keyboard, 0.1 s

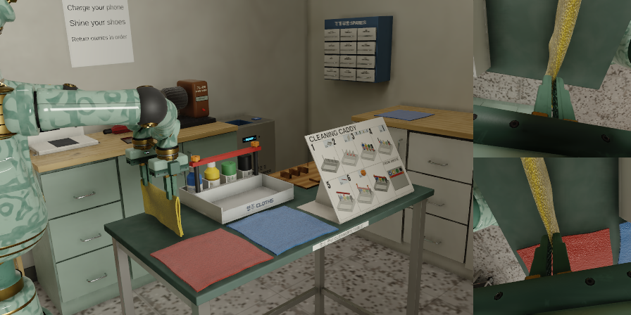R -223 476 1286, 0 100 0, 82 0 57, 4. L -324 477 1427, 0 100 1, -82 1 -57, 4. Base. Camera 610, -1 27 96, 100 5 0

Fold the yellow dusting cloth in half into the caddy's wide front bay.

R> r10 x1 L> r10 x1
